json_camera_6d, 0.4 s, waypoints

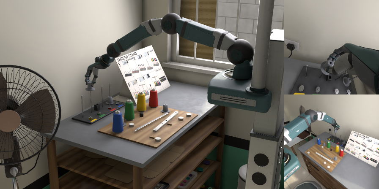R -278 -60 2114, -25 96 14, -64 -27 72, 20, tips 15 30 124, 24 64 125, 7 65 125. Base. Camera 846, 0 -94 -34
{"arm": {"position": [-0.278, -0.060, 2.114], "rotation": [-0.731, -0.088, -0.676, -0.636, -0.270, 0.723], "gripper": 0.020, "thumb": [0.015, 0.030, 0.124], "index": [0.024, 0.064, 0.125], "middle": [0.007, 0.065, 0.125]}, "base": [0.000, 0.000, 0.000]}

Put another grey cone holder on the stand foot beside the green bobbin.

{"arm": {"position": [-0.277, -0.039, 2.121], "rotation": [-0.718, -0.060, -0.694, -0.657, -0.271, 0.704], "gripper": 0.005, "thumb": [0.016, 0.040, 0.121], "index": [0.023, 0.059, 0.124], "middle": [0.006, 0.059, 0.123]}, "base": [0.000, 0.000, 0.000]}
